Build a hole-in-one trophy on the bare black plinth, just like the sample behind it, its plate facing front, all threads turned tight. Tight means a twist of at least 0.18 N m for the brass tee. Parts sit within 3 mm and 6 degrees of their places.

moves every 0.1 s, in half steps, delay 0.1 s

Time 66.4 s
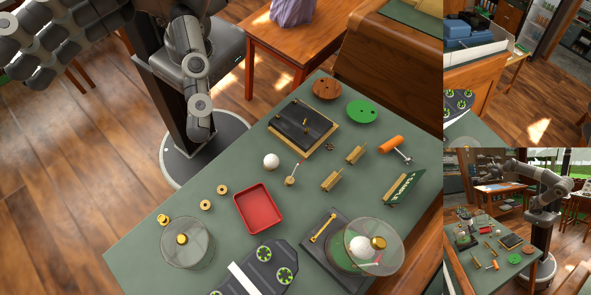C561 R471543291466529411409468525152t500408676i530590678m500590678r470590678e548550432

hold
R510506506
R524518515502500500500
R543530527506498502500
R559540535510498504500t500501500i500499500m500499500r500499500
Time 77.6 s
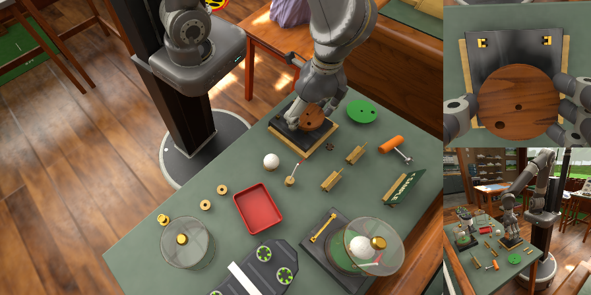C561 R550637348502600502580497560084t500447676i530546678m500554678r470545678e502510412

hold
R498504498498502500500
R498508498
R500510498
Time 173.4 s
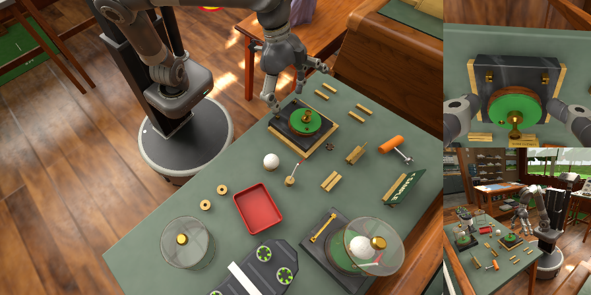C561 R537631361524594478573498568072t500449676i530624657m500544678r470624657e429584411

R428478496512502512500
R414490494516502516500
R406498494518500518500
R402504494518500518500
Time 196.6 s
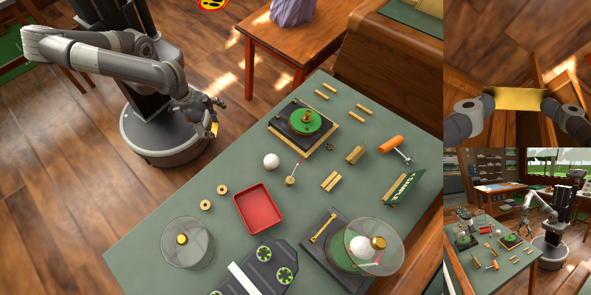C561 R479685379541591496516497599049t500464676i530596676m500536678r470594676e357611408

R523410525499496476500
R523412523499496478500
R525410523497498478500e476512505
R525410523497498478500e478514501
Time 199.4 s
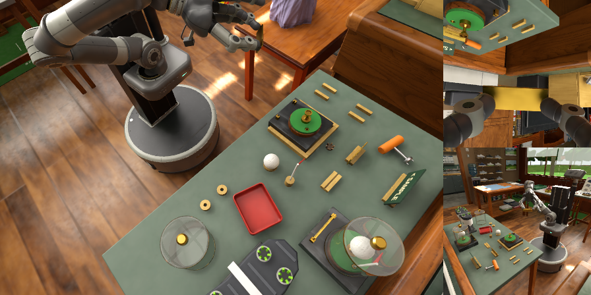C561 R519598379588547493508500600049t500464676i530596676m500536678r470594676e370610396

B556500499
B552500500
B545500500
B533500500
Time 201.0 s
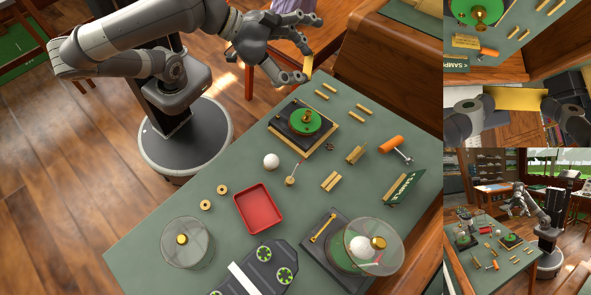C561 R541602359583555493526473593049t500464676i530596676m500536678r470594676e394605381

R506508492548536511500
R506510494548536513500
R508510494546538513500
R508508494544540513500
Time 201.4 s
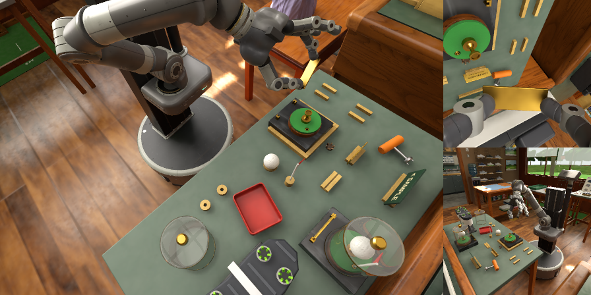C561 R542604357574567494556444561049t500464676i530596676m500536678r470594676e403594388

R506508494544540513500
R506510492542542513500
R508510492540544513500
R508508494538544513500
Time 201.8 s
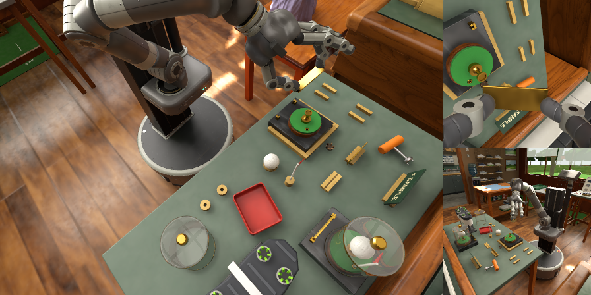C561 R543607355566575495574437524049t500464676i530596676m500536678r470594676e410589393

R506510494538546513500
R506510494536546513500
R508510494534548513500
R508510492532550513500
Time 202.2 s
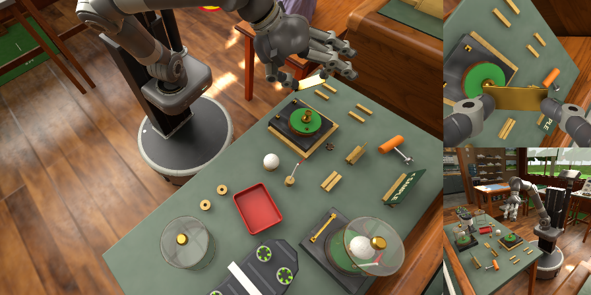C561 R545609354555584496580447472049t500464676i530596676m500536678r470594676e424583401

R508508494532550513500
R506508494530550513500
R506510492528552513500e544506489
R508510492526552515500e546510483
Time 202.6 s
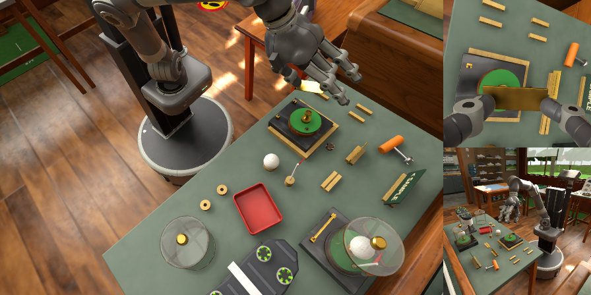C561 R546611352544590496564466431049t500464676i530596676m500536678r470594676e435582401

R508512492524554515500
R508512496522554514500
R506510494522554514500
R508512492520556514500
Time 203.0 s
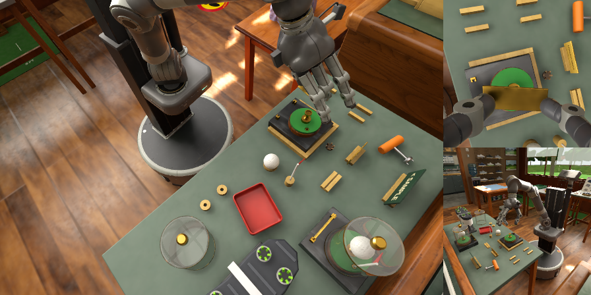C561 R548614351532595498532487406049t500464676i530596676m500536678r470594676e446584398

R508512494518556514500
R506512496516556514500
R506512494514556514500
R506512496512558516500
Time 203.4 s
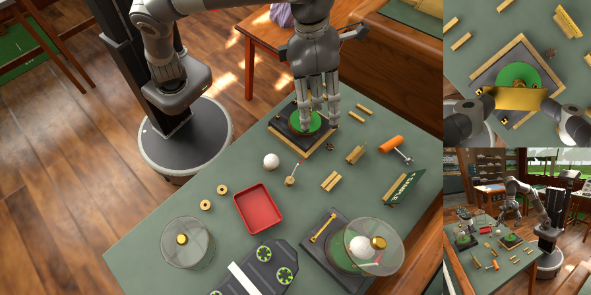C561 R549617350521598498494500400049t500464676i530596676m500536678r470594676e454587397

R506512496510558516500
R506512496508556516500
R506514496508556516500
R506516496506554514500
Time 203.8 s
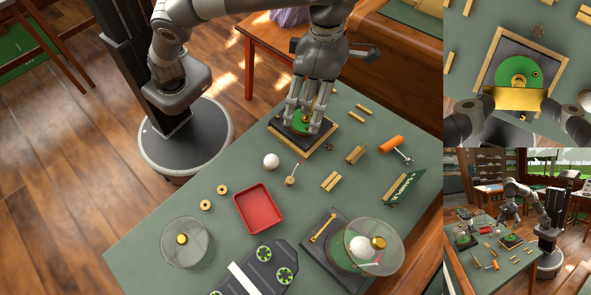C561 R550619349509600499450504413049t500464676i530596676m500536678r470594676e466592396

R504520496502542512500e534522491
R502524498500530510500e518516490
R502530498500516504500e500500492
R500528500500504502500e486494496
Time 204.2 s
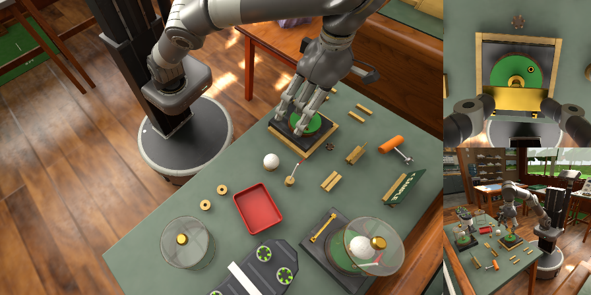C561 R551624348500600499426500432049t500464676i530596676m500536678r470594676e473596395

R498514500500500500500e488494498
hold
hold
R500500500
R500504500502500500500
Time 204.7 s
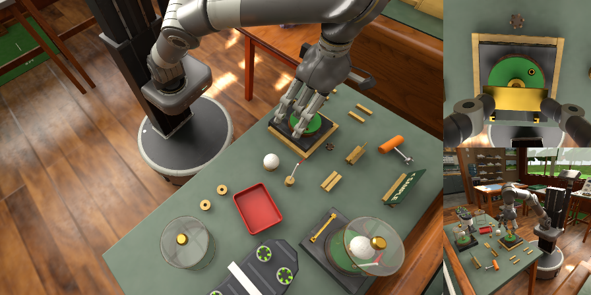C561 R550627348500600499426500433049t500464676i530596676m500536678r470594676e471595394

R498506500
R498508498
R498508500
R500508500
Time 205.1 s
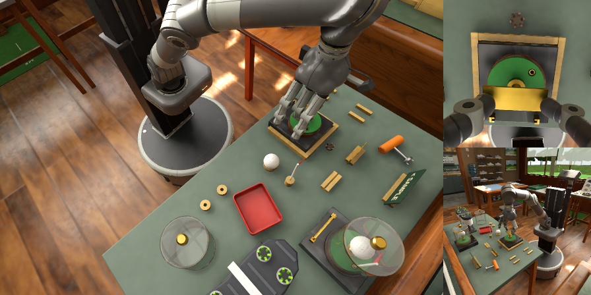C561 R550629348500600500426500433049t500464676i530596676m500536678r470594676e470595394

R500506500
R500504500
hold
hold
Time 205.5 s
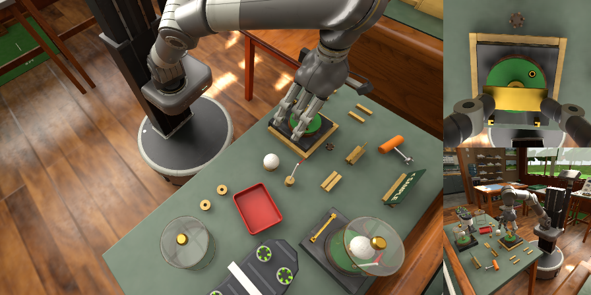C561 R550630348500600500426500433049t500464676i530596676m500536678r470594676e470595393

Rt500509498i500502498m500486497r500503499
Rt500501499i500513492m500494498r500515493
Rt500493500i500519489m500504500r500525486
Rt500491500i500522486m500507500r500522487
Rt500491500i500518487m500510500r500516489
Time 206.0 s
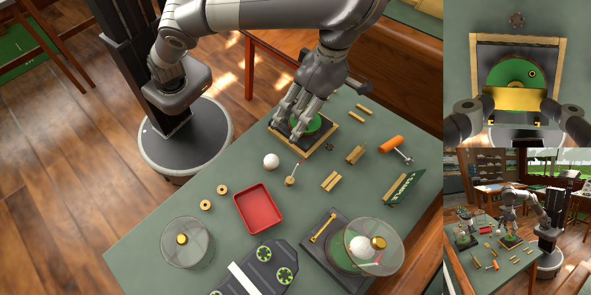C561 R550630348500600500426500433051t500461676i530610668m500536678r470612667e469595393

Rt500494500i500512491m500506500r500509492
Rt500497500
Rr500505496
hold
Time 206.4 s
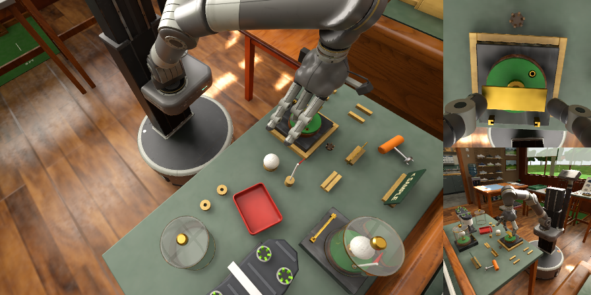C561 R550630348500600500426500433066t500455676i530625657m500544678r470621661e469595393

hold
R500488500i500502498r500501499
R500476500
R500482500
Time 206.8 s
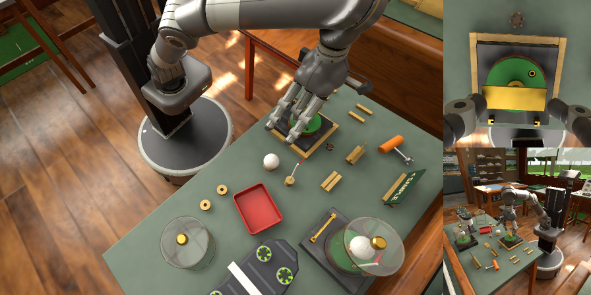C561 R550628348500600500426500433066t500454676i530623659m500544678r470625657e471596394

Re500506490
hold
Rt500496500m500503500e496506490
R498490502500496498500t500491500m500509500
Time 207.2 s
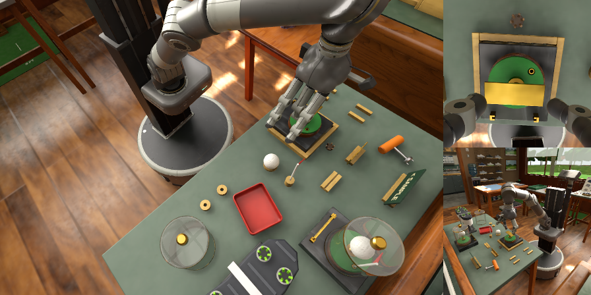C561 R550627348500600500426500433066t500454676i530623659m500544678r470625657e471597392

R498484500498492498500
R498486504496482496500
R496494506492470494500
R492496508488460492500
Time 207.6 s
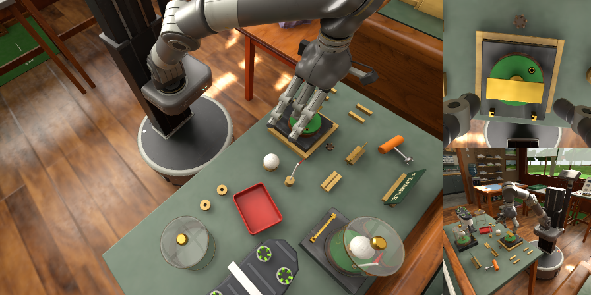C561 R550625348502600499431501427081t500447676i530623659m500552678r470624657e470596393

R492498510486452492500
R494500508482446492500
R494500508480446492500
R492498510480446494500
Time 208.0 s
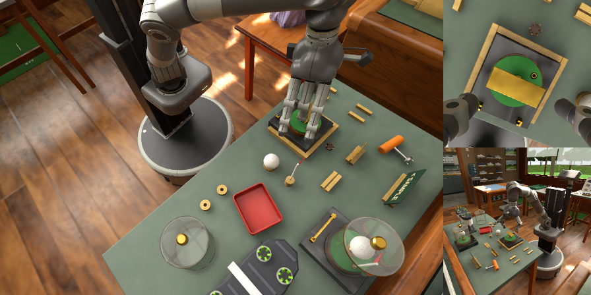C561 R549625350510599490462494408083t500446676i530623659m500552678r470624657e457589395

R492500508478446495500
R494500508476446497500
R494500508476448499500e453480527
R492502508476448499500e453482527
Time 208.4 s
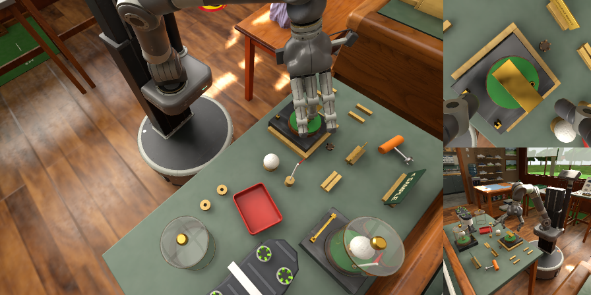C561 R547625351520596479503478402083t500446676i530623659m500552678r470624657e445583402

R492502506474450501500e455482533
R494502508472450503500e459484537
R494504508470450505500e459486535
R492504508470452505500e457490527
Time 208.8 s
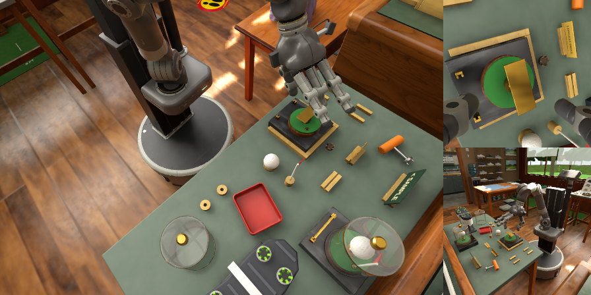C561 R546625353530590468545458422083t500446676i530623659m500552678r470624657e433578411

R492502508470452507500e456496517
R494502508468454509500e456500505
R494504506466454509500
R494504508466456511500
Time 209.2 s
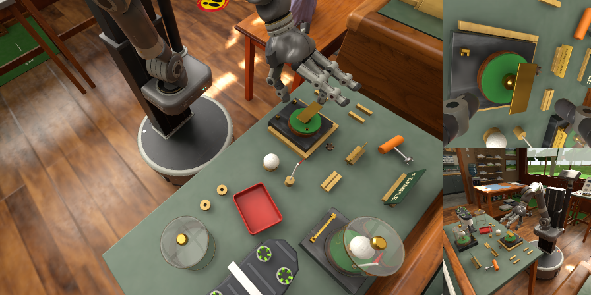C561 R545626354537584460569446451083t500446676i530623659m500552678r470624657e426578413

R492504506464458511500e454514479
R494504508464458513500e457516475
R494504506462458515500
R496506508460460515500
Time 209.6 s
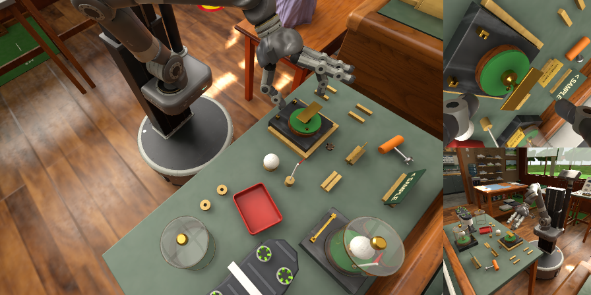C561 R543626356545575452584445494083t500446676i530623659m500552678r470624657e415580408

R494506508460462517500
R494506506460464519500
R496506506458466519500
R494506506458468519500e474514485
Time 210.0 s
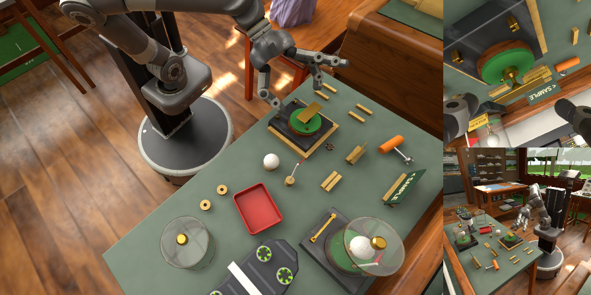C561 R542628357553563443585465540083t500446676i530623659m500552678r470624657e407583407

R494506508460470519500e476516479
R496508506464476515500e482514484
R498508504470482513500e488512482
R502508498482488510500e498508486
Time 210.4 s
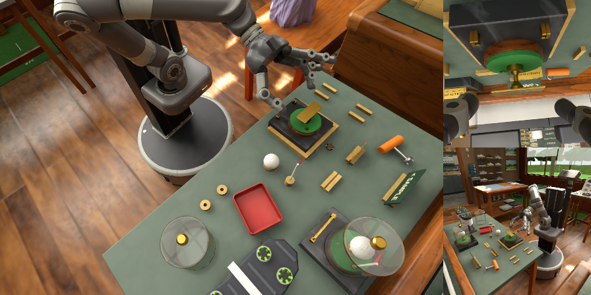C561 R541629358558553438577489563083t500446676i530623659m500552678r470624657e403586404

R506510492492494504500
R506508494496498502500
hold
hold
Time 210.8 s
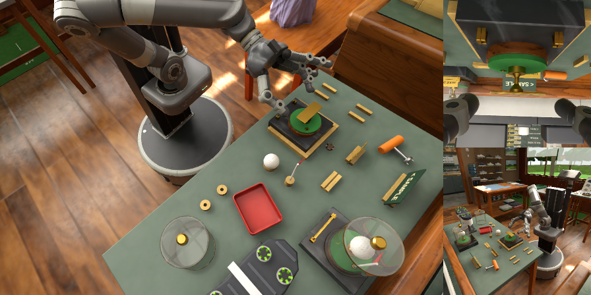C561 R543630358559550437573500568083t500446676i530623659m500552678r470624657e403586402

hold
R508506490
R514512482500500498500
R516514482
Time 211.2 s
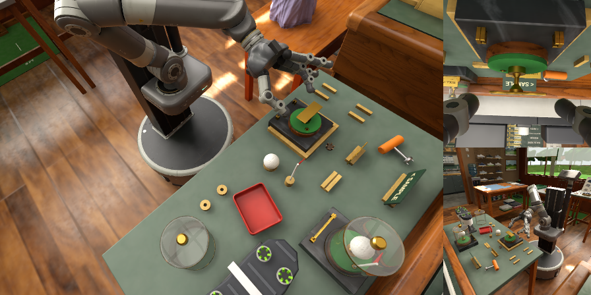C561 R543631357559550437573499568083t500446676i530623659m500552678r470624657e404586402

R512510488
R510508490
R508506490
R506506492
